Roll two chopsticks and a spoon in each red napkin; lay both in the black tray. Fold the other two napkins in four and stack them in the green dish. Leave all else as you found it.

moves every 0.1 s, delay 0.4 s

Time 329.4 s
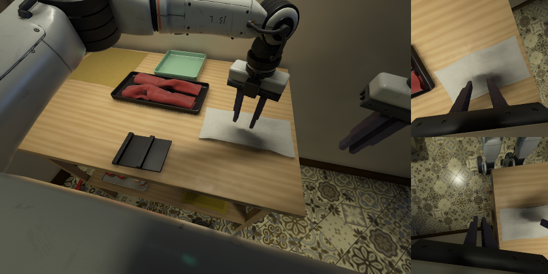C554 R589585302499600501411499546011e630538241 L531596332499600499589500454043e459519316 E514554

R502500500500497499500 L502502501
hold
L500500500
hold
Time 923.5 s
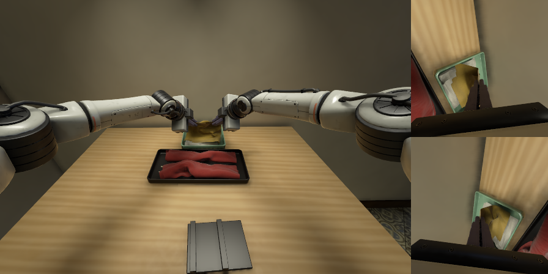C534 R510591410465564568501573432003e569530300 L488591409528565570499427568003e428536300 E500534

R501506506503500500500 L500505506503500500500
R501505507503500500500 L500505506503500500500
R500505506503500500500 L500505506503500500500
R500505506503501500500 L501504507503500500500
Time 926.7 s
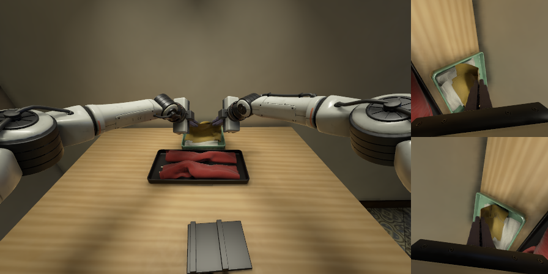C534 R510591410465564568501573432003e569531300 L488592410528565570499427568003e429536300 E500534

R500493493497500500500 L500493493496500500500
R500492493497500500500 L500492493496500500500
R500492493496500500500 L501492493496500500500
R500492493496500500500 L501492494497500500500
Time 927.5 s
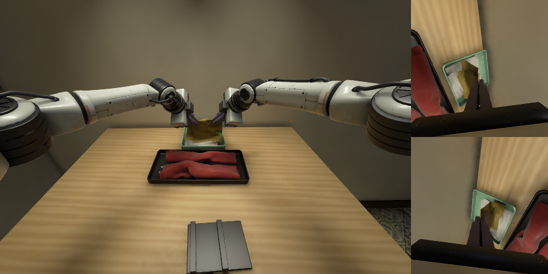C534 R511585404465572561501565424003e571525299 L488585403528573563498435576003e427531299 E500534

R500492494496500500500 L500493494496500500500
R499492494497500500500 L500492494496500500500
R500492493497500500500 L500492493496500500500
R501492492496500500500 L500492492497500500500
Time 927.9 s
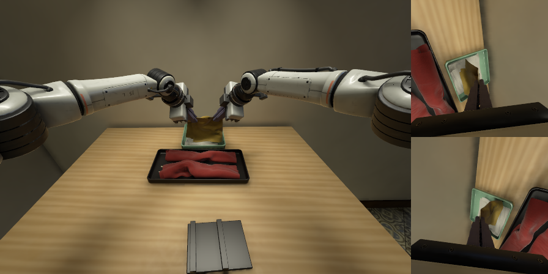C534 R511580401465575556501560420003e570522298 L488581401528576558498439580003e428527299 E500534

R500493492496500500500 L500493492497500500500
R500495492496500500500 L500495492496500500500
R500495491496500500500 L500495492496500500500
R500494491496500500500 L501495491496500500500
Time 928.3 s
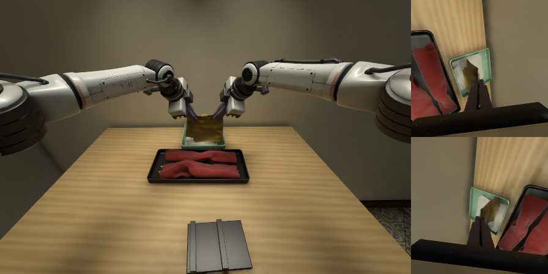C534 R511577399465577553501557418003e571520298 L488578398528579555498443582003e428526298 E500534

R500494491497500499500 L500494491496500500500
R500496492497500499500 L500495492497500500500
R500497494497500500500 L500497494498500500500
R500498496 L500499496498500500500
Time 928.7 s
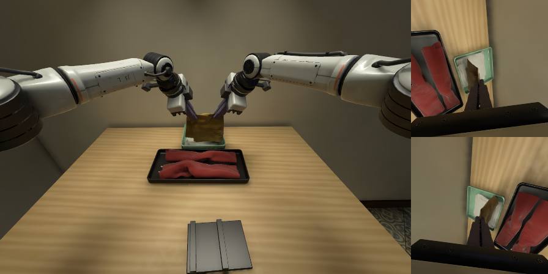C534 R511574395465581548501551414003e571518297 L488575394528582550498449586003e428523298 E500534

hold
hold
hold
L500500500
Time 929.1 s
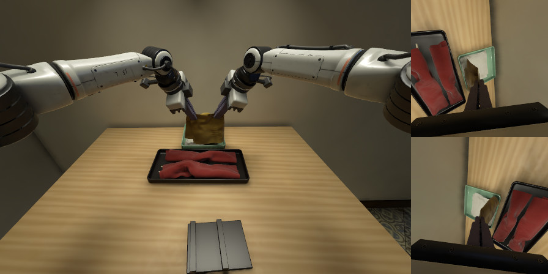C534 R511573392466582545501548412003e571517296 L489574391528583547498451587003e428522297 E500534

hold
hold
hold
hold
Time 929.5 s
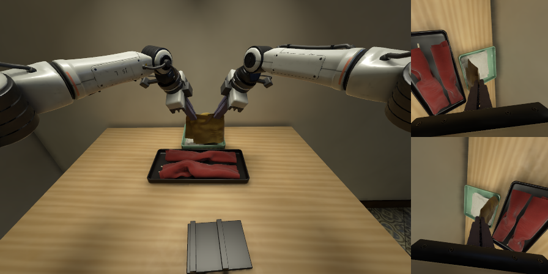C534 R511573392466583545501548412003e571516296 L489574391528584546498452588003e428522297 E500534

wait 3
R500501500 L500501500
R500502501 L500502501
R500504501 L500504502501500500500
R499505502501499500500 L500506502
R499507502 L499507501501500500500
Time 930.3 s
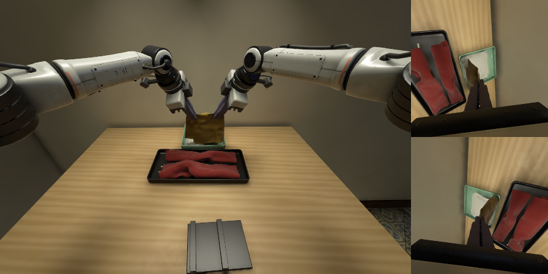C534 R511573392466583545501548412003e571516296 L489574391528584546498452588003e428522297 E500534

R500507502501500500500 L500507502
R500507502 L500507502501500500500
R501507502501500500500e499500501 L500507502
R500506503502500500500 L499506503502500500500
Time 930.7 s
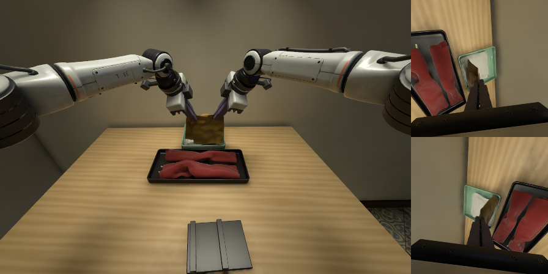C534 R511575392465582545502549413003e571517297 L488575392528583547498451587003e428523298 E500534

R500505503 L500506504
R500506504502500500500 L500506504502500500500
R500506505 L500505504502500500500
R500506504502500500500 L500505504502500500500
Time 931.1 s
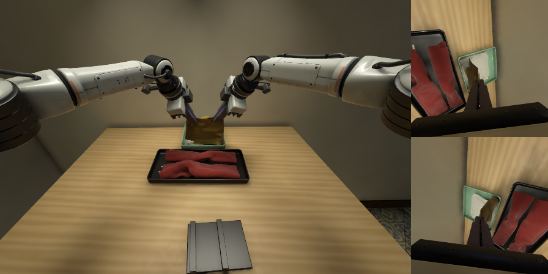C534 R511578393465581547502551414003e572518297 L488579393528582549498449586003e427525298 E500534

R499506504502500500500 L499506504502500500500
R500506504502500500500 L500506505502500500500
R500505505502500500500 L500505505502500500500
R501505505502500500500 L500505505502500500500
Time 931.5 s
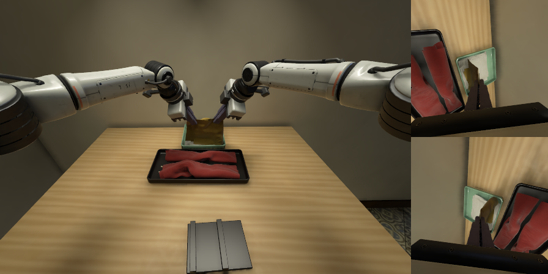C534 R511580395465580549502553415003e571520297 L488581395528581551498447585003e427526298 E500534

R500506505502500500500 L500506504503500500500
R500506505503500500500 L500506504
R500506504 L500505504502500500500
R500505504502500500500 L500505504502500500500
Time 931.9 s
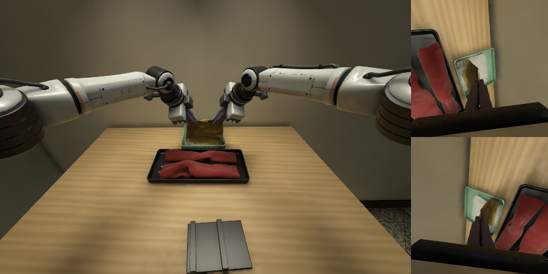C534 R511583397465578551502555417003e571522298 L488584397528579554499444583003e427528298 E500534

R500505504502500500500 L500505504502500500500
R500504503 L500504503
R500502502501500500500 L500502502501500500500
hold
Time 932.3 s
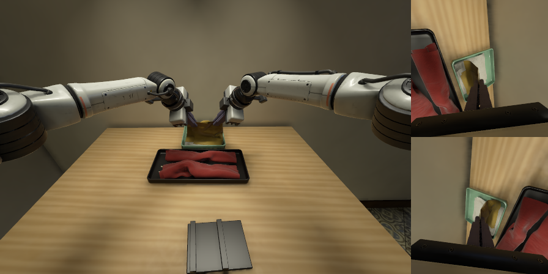C534 R511585399465577554502558418003e571523298 L488586398528578556499442581003e427529299 E500534

hold
R500500500
hold
hold
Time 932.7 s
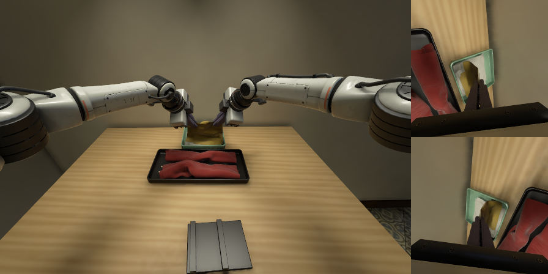C534 R511586400465576555502559420003e571524299 L488587400528577558499440580003e427530299 E500534

R500501500 L500501501
R500502502501500500500 L500502502501500500500
R499504504502500500500 L500504504502500500500
R499506505503500500500 L499506505502500500500
R499506506503500500500 L500506506503500500500
R500506506503500500500 L500506506503500500500
R500506506503500500500 L500506506503500500500
R500507506503501500500 L500506507503500500500
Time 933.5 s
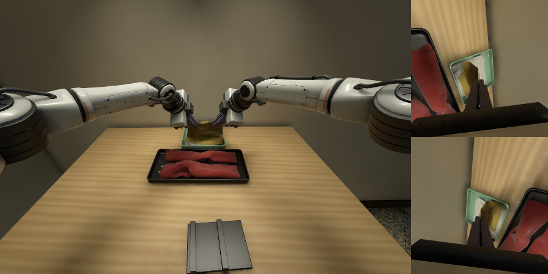C534 R510587401465575556502561420003e571525299 L488588401528576559499439579003e427530299 E500534

R500507507503501500500 L500506506503500500500
R500506507503500500500 L500506506503500500500
R500506506503500500500 L499506507503500500500
R499506506503500500500 L499506507503500500500
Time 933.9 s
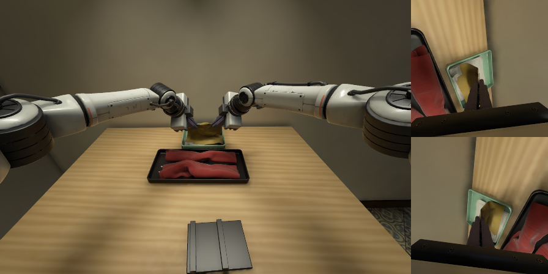C534 R510591404465572560502565424003e570528299 L488591404528573562499435576003e428533299 E500534

R500507506503500500500e496504501 L499506506503500500500
R500506507503500500500e495503500 L500506506503500500500
R499506506504500500500 L500506506503500500500
R499506506503500500500 L500506507503500500500
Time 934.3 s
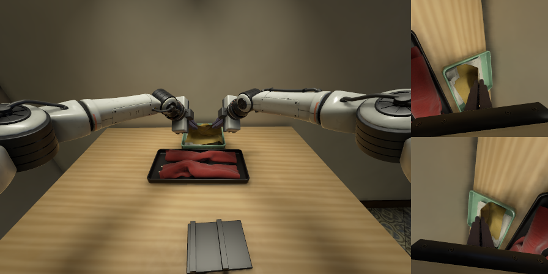C534 R510593407465569563501568426003e569531300 L488594406528570565499432573003e429536300 E500534

R500507506503500500500 L500506507504500500500
R500506507503500500500 L500506506504500500500
R500506507504500500500 L499506506503500500500
R500506506503500500500 L499506507503500500500
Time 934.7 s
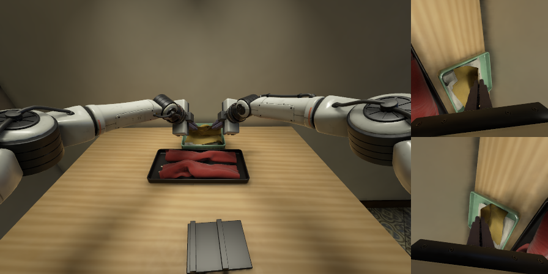C534 R510596409465566567501571430003e567533300 L488596409528567568499429570003e430538300 E500534

R500506506503500500500 L500506506503500500500
R499506506503500500500 L499506506503500500500
R500505505 L500503505
R500502503502501500500 L500502503502500500500
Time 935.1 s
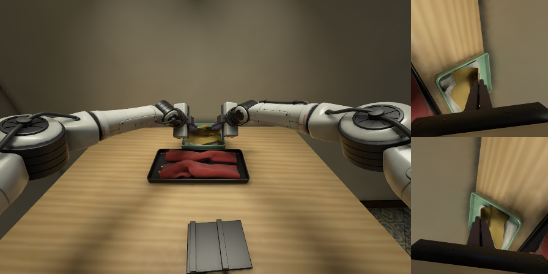C534 R510599412465563570502575433003e566536301 L487599412528564572499426567003e431541300 E500534

L500501501
R500500500500500500500
hold
hold
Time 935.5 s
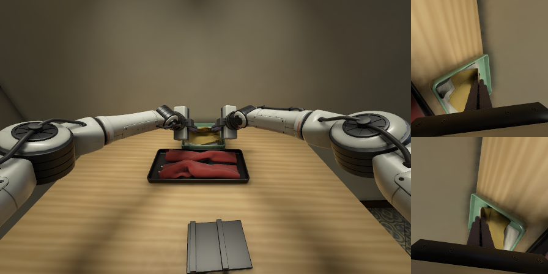C534 R510601414465561572501577436003e564539301 L487601414529561574499423564003e433543300 E500534

hold
R500499501500500500510 L500499501500500500510
R500498502500500500515 L500497502500500500515
R500497503 L500497503
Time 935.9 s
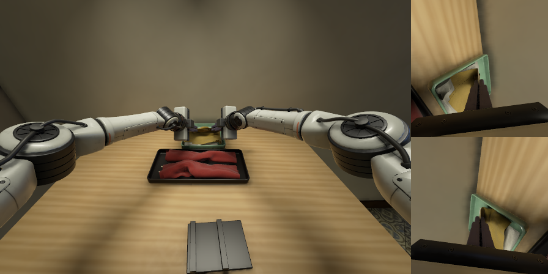C534 R510601415465560572501577436003e564539301 L487601414528561574499423563003e432543300 E500534

R499496503500500500525 L500496503500500500525
R499496504 L500496503
R500496504500500500508 L500495504500500500510
R500496503 L500496504
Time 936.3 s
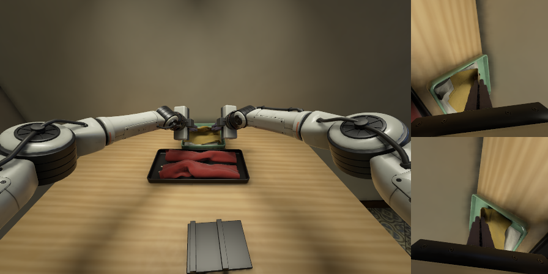C534 R510601415466560572501577436006e564539301 L487601415528561574499423564003e433543300 E500534

R500496503 L500496503
hold
hold
hold
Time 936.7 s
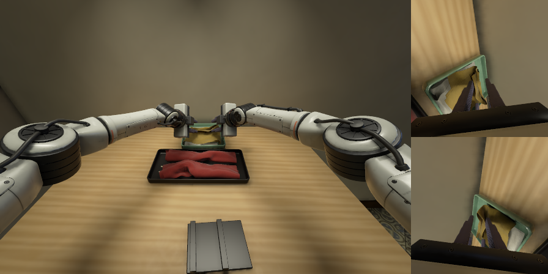C534 R509599417465560572501577436036e562541301 L487599417528561574499423564036e435544301 E500534

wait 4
R501497499 L500498499499500500500
R501493497499500500500 L500496498498499500497
R502487495497500500500 L500493497498499500500
R503483493496500500505 L501491495497499501500
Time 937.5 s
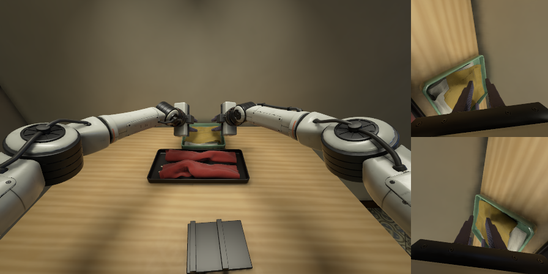C534 R509598417465560572501577436036e562541301 L487598417528561574499423564036e435544301 E500534

R506483490495499500500 L500490495496499501500
R509486488495499500513 L501490494495499500494
R513489487495500501500 L500493493495499501500
R515491486495500500508 L500497492496499502495
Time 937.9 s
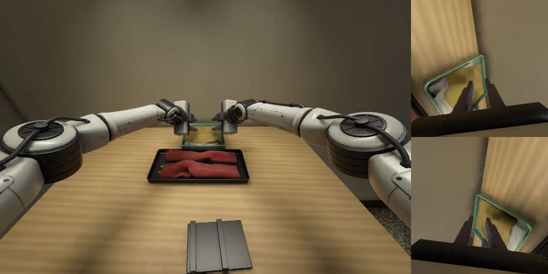C534 R510594416466562570501575434036e564537301 L487596416527563573499425566035e435541301 E500534

R516492486495500500500e517483495 L500500490496499502500
R515492485494500500508 L500502490495498502495
R515492485494500500500 L500502490495498501500
R516492486495500500508 L502502490496498501495
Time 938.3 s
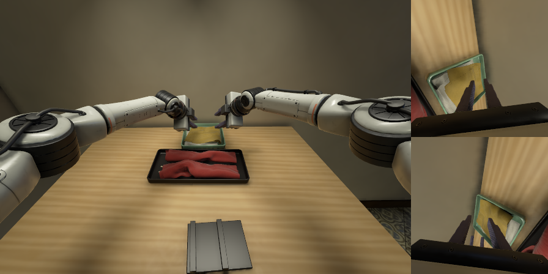C534 R515588411465567566501570429056e572530300 L487592413525568569498429571022e435538301 E500534

R516492486495500500500 L500502490496498502500
R515493485494499500507 L500503489495499502496
R515492485494499500500 L501503489495499502500
R516493486494500500508 L501502490496499502495
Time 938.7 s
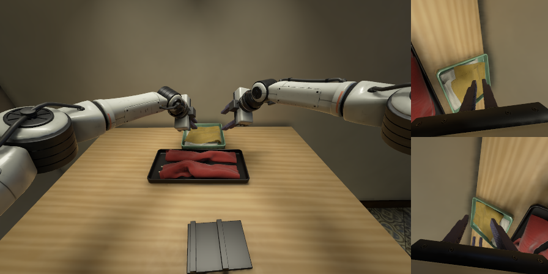C534 R521585405465572561501565424065e577525298 L488593409523572565498433575017e435536301 E500534

R515492486495500500500 L501502490496499502500
R513493487495500500500 L500502491496498502500
R510496490 L501502493497499501500
R507497494498500500500 L500501496498499500500
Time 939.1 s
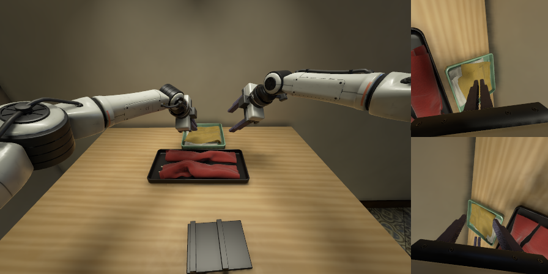C534 R528582398465577554502558418087e586521294 L488594404519578560498439579000e436533300 E500534

hold
R501499500499500499503 L500500500499500500500
hold
R499501500500500500500
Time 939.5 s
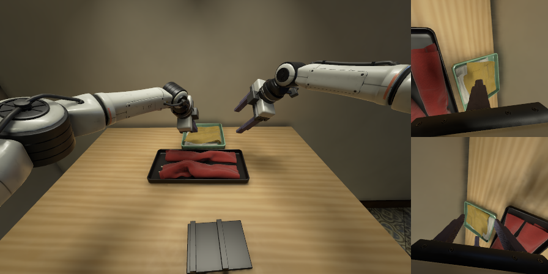C534 R533579393465579550501554416088e589520292 L488595401516581557498442582000e436533300 E500534

hold
R500500500
hold
hold
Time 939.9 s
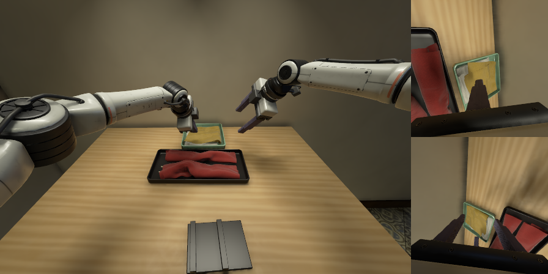C534 R534579393466580549502552415088e590519292 L488595401516581556498444583000e437533300 E500534

hold
L500502500501500500500
L499504501
L498507503502500500500
L498509505503500500500
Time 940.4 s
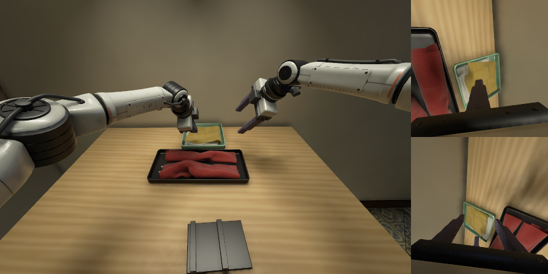C534 R534579393465580549502552415091e590519292 L488595401516581556498444583000e437533300 E500534

L498511505504500501500
L498511505504500501500
L499512505504500500500
L499511504503500500500
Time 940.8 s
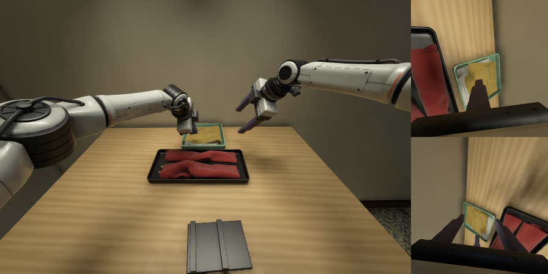C534 R534579393465580549502552415091e590519292 L488598402516580558498441581000e436534300 E500534

L499508503502500500500
L499504502502500500500
L500502501
hold
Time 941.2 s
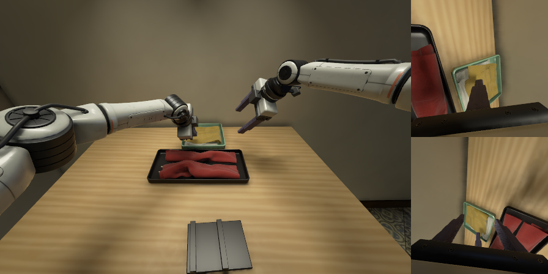C534 R534579393465580549502552415091e590519292 L487602404515577562498437578000e435536301 E500534

hold
hold
hold
L500501500
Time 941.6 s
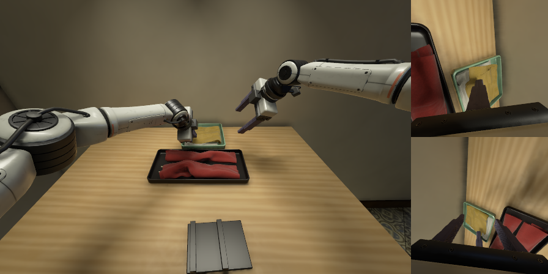C534 R534579393465580549502552415091e590519292 L487604404515575564498436576000e435537301 E500534

L500503500
L500504500
L499504500
L499504500
L500504500
L500503500
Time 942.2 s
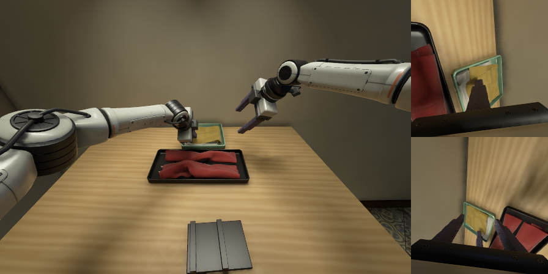C534 R534579393465580549502552415091e590519292 L487605404515576564498436577000e435538301 E500534

L500503500
L500503500
L500503500
L500503500
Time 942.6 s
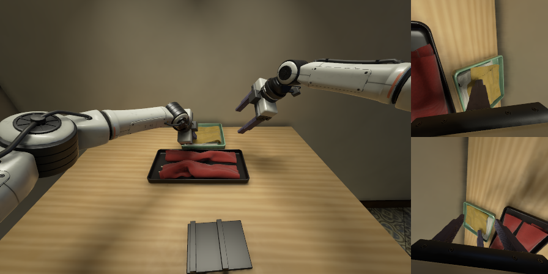C534 R534579393465580549502552415091e590519292 L487607404515575564498436577000e435539301 E500534

L500504500
L500504500
L500504500
L500504500
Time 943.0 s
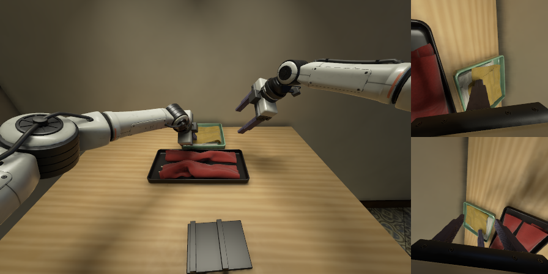C534 R534579393465580549502552415091e590519292 L487608404515575564498436576000e436539301 E500534

L500504500
L500505500
L500507500
L500501500500500500500
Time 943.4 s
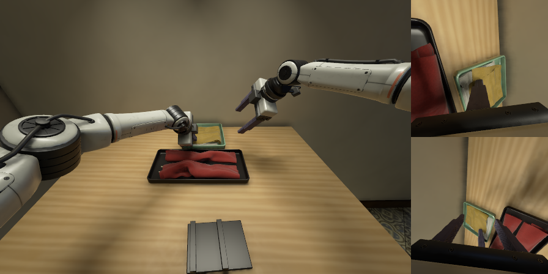C534 R534579393465580549502552415091e590519292 L487609405515575564498435576000e436540301 E500534

hold
hold
hold
hold
L500501500
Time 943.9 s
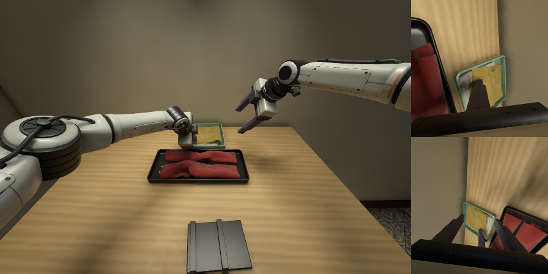C534 R534579393465580549502552415091e590519292 L487609405515575564498435576000e436540301 E500534

hold
L500502500
hold
L500503499
hold
L500504500
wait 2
L499504500
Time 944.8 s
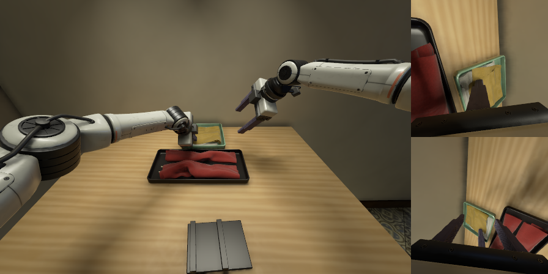C534 R534579393465580549502552415091e590519292 L487609405515575565498435576000e436540301 E500534

hold
L498504500
L497504500
L496504501
L495504501
L495504501
L495504501
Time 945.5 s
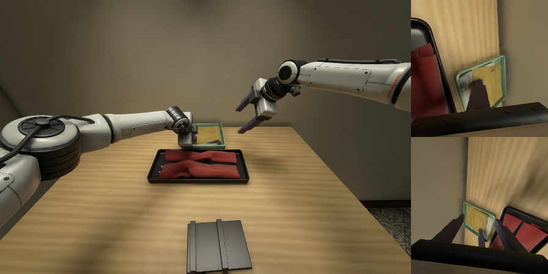C534 R534579393465580549502552415091e590519292 L487609405515575565498435576000e435540301 E500534

L495505502
L495505501
L496505500
L496505501
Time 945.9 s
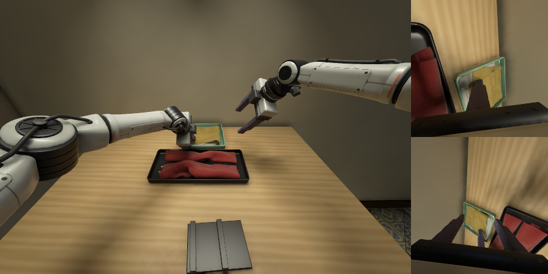C534 R534579393465580549502552415091e590519292 L485609405516575565498435576000e435540301 E500534

hold
L497505500
hold
hold
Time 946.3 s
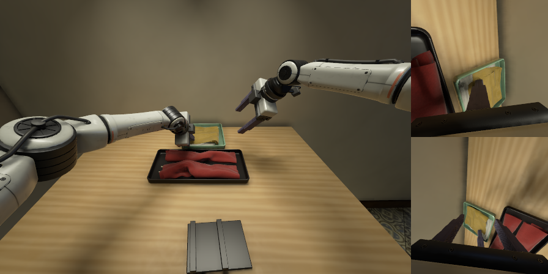C534 R534579393465580549502552415091e590519292 L484609406516575565498435576000e434541301 E500534

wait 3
R497502501500500500495
R494505501499500500481
R490509500498500499500
R487511500498501499467
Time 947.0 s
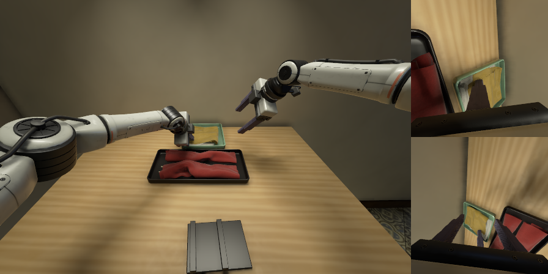C534 R534579393465580549502552415091e590519292 L483609406516575565498435576000e434541301 E500534

R484512501498501499500
R483513501497500499479
R483514500497500499500
R483513500498501499486
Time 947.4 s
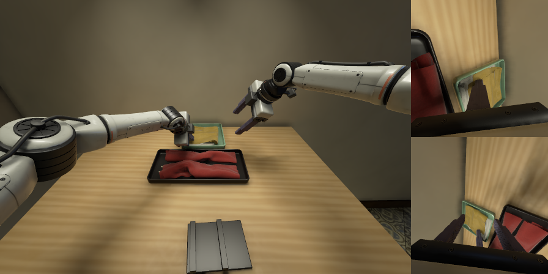C534 R531581393466581547502551414074e588520293 L483609406516575565498435576000e434541301 E500534

R483513500498501499500
R483513501498500499485
R484513501498500499500
R484514501497501499495e480505504
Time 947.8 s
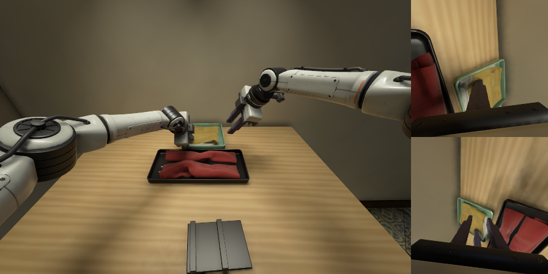C534 R523587393468584544502547412029e580523297 L483609406516575565498435576000e434541301 E500534

R484514502
R485515503498500499500
R486517503
R486516504499500499493 L498505500
